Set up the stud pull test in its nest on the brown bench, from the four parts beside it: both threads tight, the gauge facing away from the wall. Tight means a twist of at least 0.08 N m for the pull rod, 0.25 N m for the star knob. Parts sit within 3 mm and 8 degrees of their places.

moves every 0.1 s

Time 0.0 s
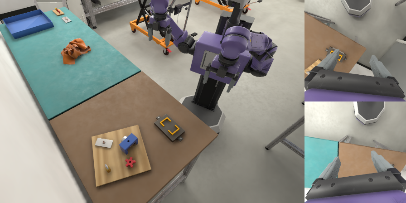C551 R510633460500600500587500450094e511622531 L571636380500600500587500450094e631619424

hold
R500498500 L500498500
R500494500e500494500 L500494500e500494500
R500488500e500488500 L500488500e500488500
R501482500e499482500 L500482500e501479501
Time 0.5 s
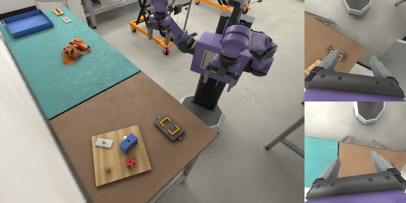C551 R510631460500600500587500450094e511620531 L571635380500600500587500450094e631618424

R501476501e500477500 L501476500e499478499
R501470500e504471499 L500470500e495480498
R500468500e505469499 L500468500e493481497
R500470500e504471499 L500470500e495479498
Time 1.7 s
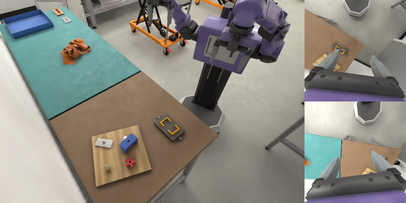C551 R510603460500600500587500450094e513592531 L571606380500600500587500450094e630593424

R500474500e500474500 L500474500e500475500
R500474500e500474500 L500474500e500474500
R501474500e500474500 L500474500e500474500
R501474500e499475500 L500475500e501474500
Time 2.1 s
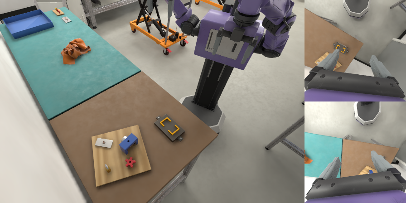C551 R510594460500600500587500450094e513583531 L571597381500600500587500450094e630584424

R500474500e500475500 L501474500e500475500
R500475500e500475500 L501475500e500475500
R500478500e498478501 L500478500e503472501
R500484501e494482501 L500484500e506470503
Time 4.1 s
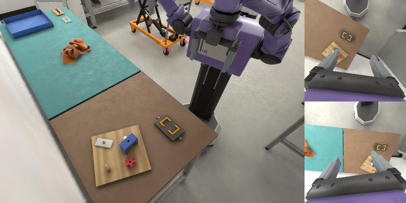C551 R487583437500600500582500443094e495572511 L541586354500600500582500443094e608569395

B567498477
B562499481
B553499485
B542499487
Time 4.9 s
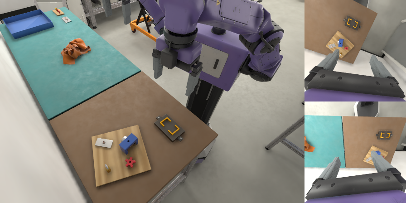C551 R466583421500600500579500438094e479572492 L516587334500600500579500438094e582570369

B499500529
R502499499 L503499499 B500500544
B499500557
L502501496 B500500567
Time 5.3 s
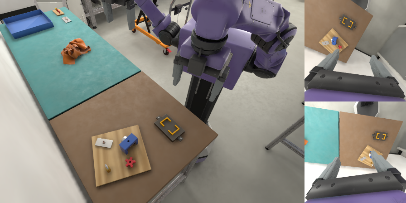C551 R471583406500600500586500449094e475572480 L531586326500600500586500449094e591569369

R502500498 B500500575
B500500579
B500500581
B500500580
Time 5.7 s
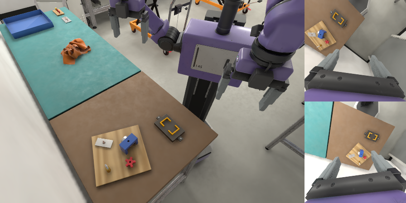C551 R484583382500600500595500468094e470572456 L559586317500600500595500468094e608569372

B500500576
B500500568
R500499501 B500500557
B500500545
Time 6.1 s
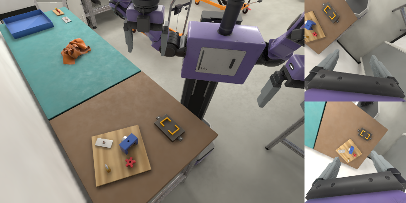C551 R497583365500600500599500486094e471572433 L584586314500600500599500486094e622569378

B500500532
R498500502 L498500500 B500500517
L497500500
hold
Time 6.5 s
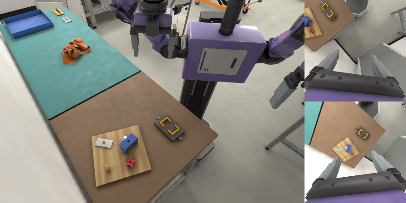C551 R501583361500600500600500491094e472572427 L589586314500600500600500490094e626569380

hold
hold
hold
R492515497500493500462
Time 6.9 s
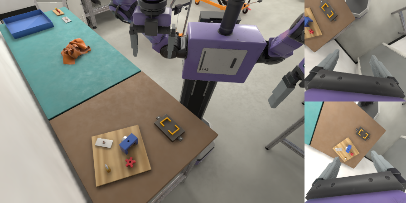C551 R501583362500600500600500491094e472572427 L589586315500600500600500490094e626569380

R481531493500486500500
R467551489500478500500
R460562486500473500500
R456569485500470500500e467558497
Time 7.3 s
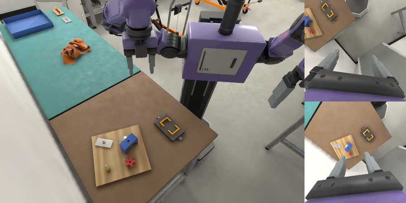C551 R489600358500600500598500518056e462586424 L588586315500600500600500490094e626569380

R457570486500469500500e474553502
R458569486500469500500e480548506
R459568486500469501500e484545508
R458569485500469501500
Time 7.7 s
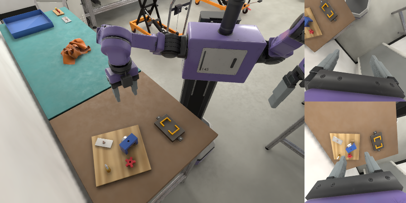C551 R475625353500600500585500553056e454604425 L589586315500600500600500490094e626569380

R457569485500469501500
R457570485500469500500
R457569485499469500500
R457569485499469500500
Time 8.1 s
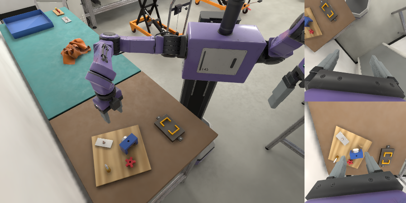C551 R459650347501600501560499580056e451615428 L589586315500600500600500490094e626569380

R458569485499469500500
R459568485499470500500
R463565487499473501500
R472556489498479501500
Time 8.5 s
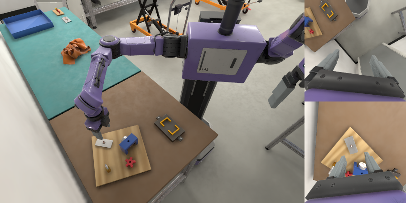C551 R445674343500600501528499596056e451618426 L589586315500600500600500490094e626569380

R482546493499486501500
R491531495
R496519498499497500500
R500508498
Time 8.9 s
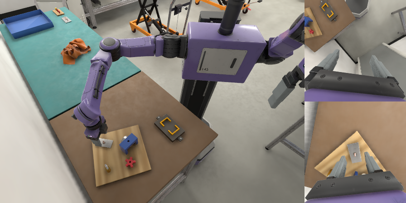C551 R442685341500600501519499598056e451620423 L589586315500600500600500490094e626569380

R501504500499500500500
hold
R501501500
hold
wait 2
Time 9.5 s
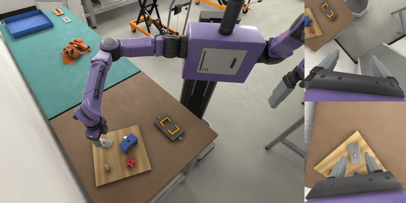C551 R442686341500600500519500598056e451620424 L589586315500600500600500490094e626569380

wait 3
R502511499
R503521498500499500500
R503526499
R501521499
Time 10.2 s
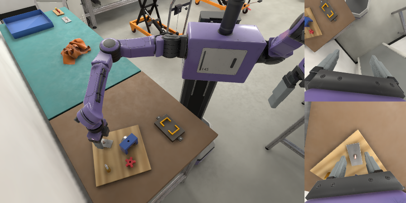C551 R443691340500600500518500598056e452621422 L589586315500600500600500490094e626569380

hold
R500505500
hold
hold
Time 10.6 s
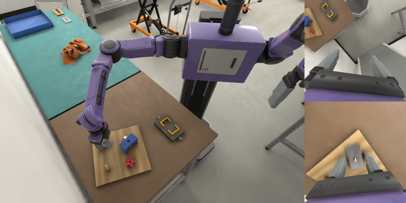C551 R442694341500600500518500598056e452621422 L589586315500600500600500490094e626569380

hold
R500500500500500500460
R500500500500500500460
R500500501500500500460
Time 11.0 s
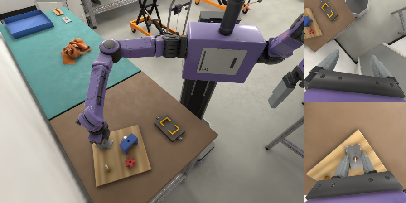C551 R442694340500600500518500598039e452621422 L589586315500600500600500490094e626569380

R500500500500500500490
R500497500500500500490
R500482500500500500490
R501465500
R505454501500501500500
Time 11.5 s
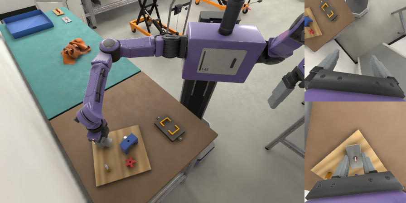C551 R442687340500600500518500598040e451620423 L588586314500600500600500490094e626569380

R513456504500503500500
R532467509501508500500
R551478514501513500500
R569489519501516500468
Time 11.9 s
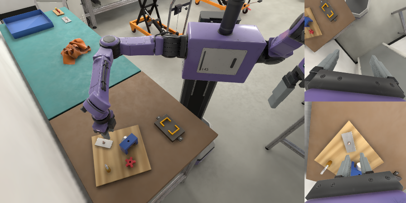C551 R454676344500600500529500596015e451619427 L589586315500600500600500490094e626569380

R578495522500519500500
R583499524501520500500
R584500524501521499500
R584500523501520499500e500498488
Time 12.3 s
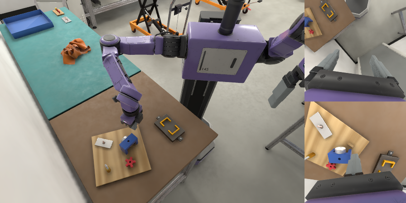C551 R483675352499600500551501586000e451619430 L589586315500600500600500490094e626569380

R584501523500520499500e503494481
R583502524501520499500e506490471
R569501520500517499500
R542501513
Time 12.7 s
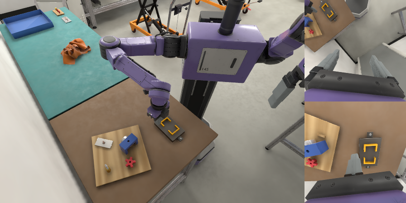C551 R509676359499600500569501573000e452616421 L589586315500600500600500490094e626569380

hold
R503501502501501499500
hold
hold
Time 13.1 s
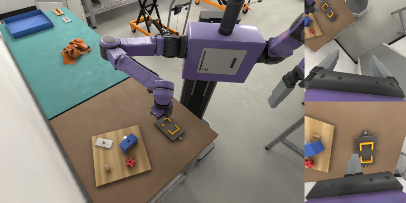C551 R511676360500600500570500571000e453615419 L588586315500600500600500490094e626569380

hold
R493492498500498500522
R483485495500496500500
R464485490500492500500
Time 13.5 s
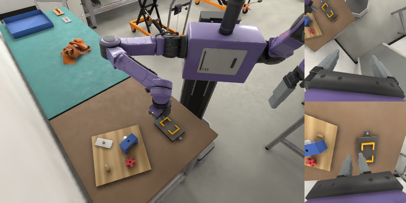C551 R508673359500600500568500574022e452615421 L589586315500600500600500490094e626569380

R449492486500488500500
R436501482500485500500
R430506481500484500500
R427509480500483501500
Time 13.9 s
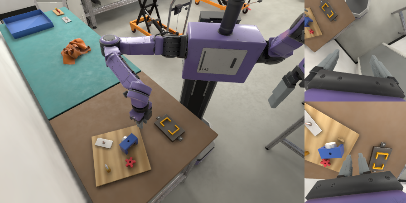C551 R486673353501600500554499584022e451619428 L589586315500600500600500490094e626569380

R426509480500483501500
R426509480500483501500
R427509480499483501500
R431511481499484501500
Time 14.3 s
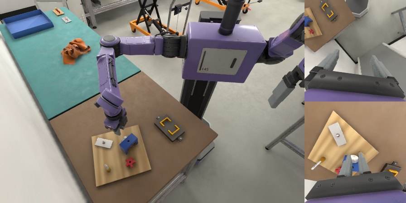C551 R460676346501600500535499594022e451620429 L589586315500600500600500490094e626569380

R438514483499485501500
R451518486500488501500
R466520490499492501500
R482518494499496501500
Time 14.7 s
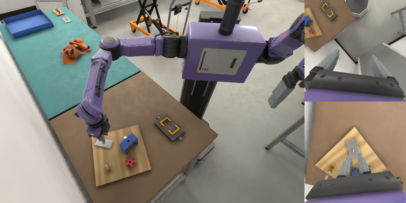C551 R444682341501600500522499598022e451619424 L589586315500600500600500490094e626569380

R492514498
R499508499
R500505500
hold
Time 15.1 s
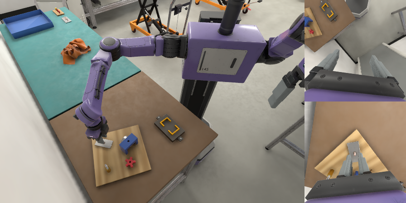C551 R443685341500600500522500598022e451619424 L589586315500600500600500490094e626569380

hold
hold
hold
R500508499
R500516499
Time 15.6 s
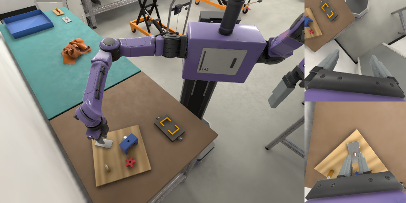C551 R443687341500600500522500598022e451620424 L589586315500600500600500490094e626569380

R500520499
R500515500
R499509500
R500503501500501500500
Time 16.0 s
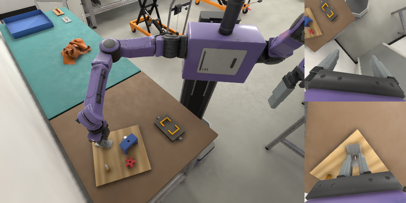C551 R442692340500600500522500598022e452620422 L589586315500600500600500490094e626569380

hold
hold
R500500500
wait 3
R499500500
hold
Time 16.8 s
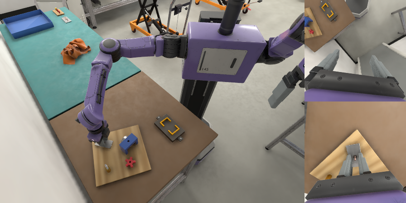C551 R442692341500600500522500597022e452620422 L589586315500600500600500490094e626569380

hold
hold
R500500500500500500478
hold
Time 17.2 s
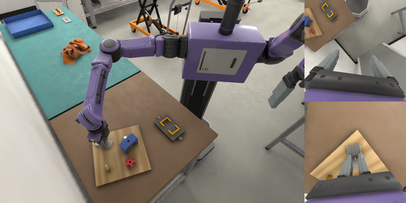C551 R442692340500600500522500597006e452620422 L589586315500600500600500490094e626569380

hold
hold
R501497500
R501482500
R501465500e498500506
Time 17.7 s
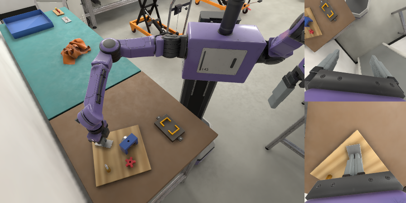C551 R442691341500600500522500597004e452620422 L588586315500600500600500490094e626569380

R505454501500501500500e499497507
R513456504500502500500
R532466509500507500500
R552477515501512500500
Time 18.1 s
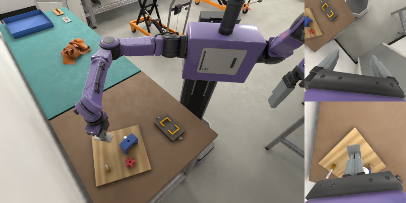C551 R446676342500600499525501597004e451619426 L589586315500600500600500490094e626569380

R569488520501516500500
R578495523501518500500
R583499524501519499500
R584500524501519499500
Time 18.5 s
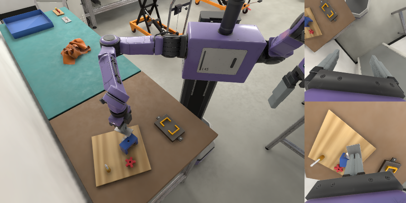C551 R471673349499600500545501589004e450620430 L589586315500600500600500490094e626569380

R584500524501519499500
R584500524500519499500
R584501524500519499500
R581502524500518499500e508487466
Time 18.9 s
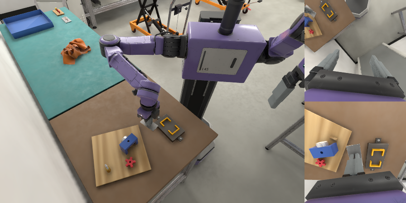C551 R500674357499600500564501577004e451617425 L589586315500600500600500490094e626569380

R571508521500516499500
R557515517501513499500
R536526511501508499500
R519531506500504499500
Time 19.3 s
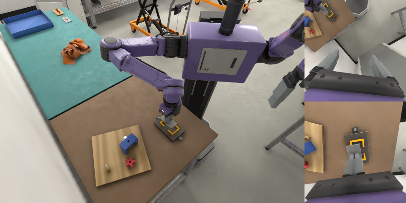C551 R521678363499600500576501565004e455613413 L589586315500600500600500490094e626569380

R507528503
R502519502
R501510501
hold
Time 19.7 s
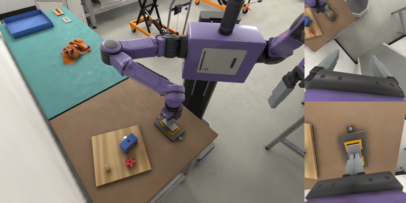C551 R523686364500600500577500564004e455615411 L588586315500600500600500490094e626569380

R501502500
hold
hold
hold
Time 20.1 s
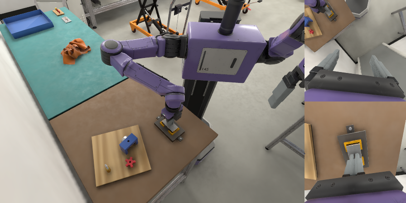C551 R523687364500600500577500564004e456615410 L589586315500600500600500490094e626569380

hold
R500501500
R499503500
R499505500500501500500
R499506500
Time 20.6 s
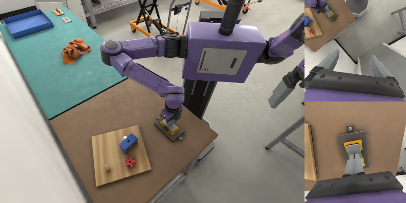C551 R523688364500600500577500564004e455615410 L589586315500600500600500490094e626569380

R500506500
R501506500
R500499500
hold
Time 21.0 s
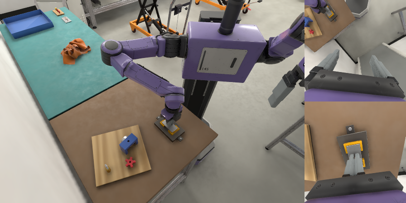C551 R523689364499600499577501564004e456615410 L589586315500600500600500490094e626569380

hold
hold
hold
hold
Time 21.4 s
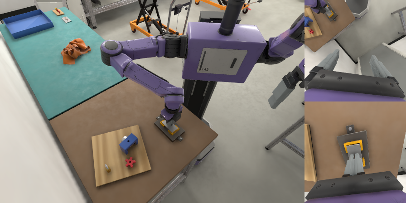C551 R523689364500600500577500564004e456615410 L589586315500600500600500490094e626569380

hold
R501498500
R501498500500499499500
hold
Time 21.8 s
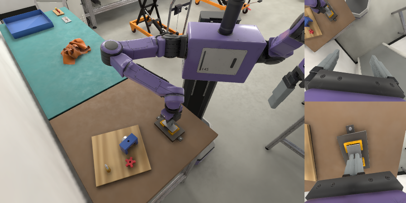C551 R523688364500600500577500564004e456615410 L589586315500600500600500490094e626569380

R500500501
R500502501
R500504500
R501505500
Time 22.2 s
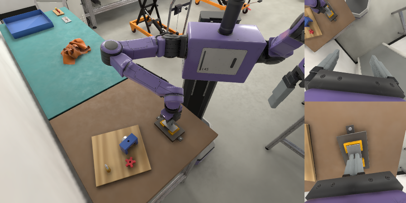C551 R523689364501600500577500564004e455615411 L589586315500600500600500490094e626569380

R501505500
R500505500
R500505500
R500500500500500500500
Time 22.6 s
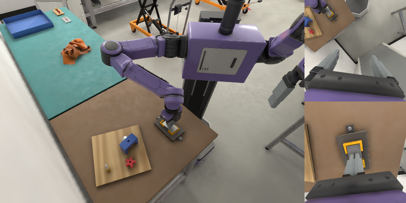C551 R523690364501600499577500564004e455616410 L589586315500600500600500490094e626569380

hold
hold
hold
hold
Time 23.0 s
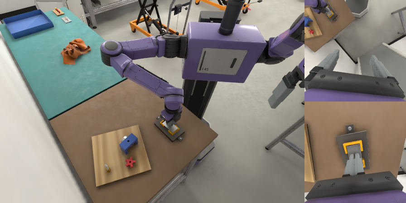C551 R523690364501600499577500564004e455616410 L589586315500600500600500490094e626569380

hold
hold
R500499500501500501500
R500498500501501501500
hold
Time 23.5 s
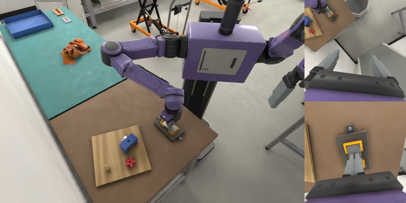C551 R523690364500600500577500564004e456615410 L589586315500600500600500490094e626569380

hold
R500500500
R500502500
R500504500
R500504500
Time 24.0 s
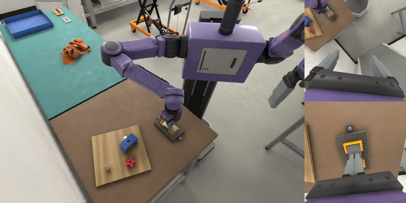C551 R523690364500600500577500564004e456615410 L589586315500600500600500490094e626569380

R500499500
hold
hold
hold
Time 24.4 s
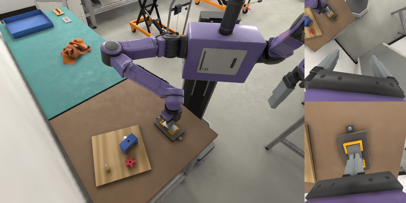C551 R523690364500600500577500564004e456615410 L589586314500600500600500490094e626569380

hold
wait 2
R500499500
R500498500
hold
